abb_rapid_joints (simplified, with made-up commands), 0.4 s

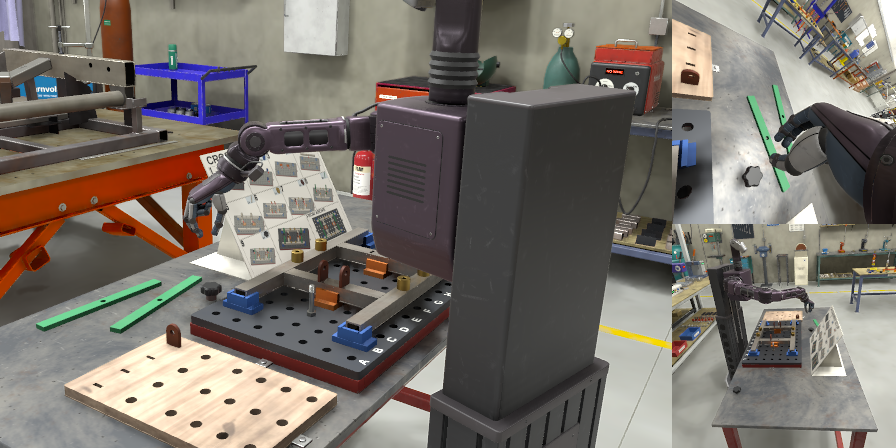R joints 82 18 -89 73 86 -50 -7, 583 49 141, 2 -3 -100, 49 87 -1, 15, tips 13 25 104, 20 53 105, 6 53 105, -8 34 55, -18 33 50. Torso joints 694. Base. Camera -555 768 588, 70 -65 -31, -67 -74 3
MoveAbsJ [82.0,18.4,-89.4,73.2,85.9,-49.9,-7.4], v10, fine, tool0;
g_MoveTo 15.4;
Set_thumb [12.5,25.4,104.1];
Set_index [20.1,53.3,105.0];
Set_middle [5.9,53.4,104.7];
Set_ring [-8.1,34.1,55.1];
Set_little [-17.8,32.7,49.9];
Set_torso [693.7];
Set_base [0.0,0.0,0.0];

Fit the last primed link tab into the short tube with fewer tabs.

MoveAbsJ [80.0,11.9,-86.9,74.4,91.7,-53.9,-21.0], v300, fine, tool0;
g_MoveTo 15.5;
Set_thumb [12.6,25.2,104.1];
Set_index [20.1,53.4,105.0];
Set_middle [5.9,53.5,104.7];
Set_ring [-8.1,34.3,54.5];
Set_little [-17.7,32.7,49.9];
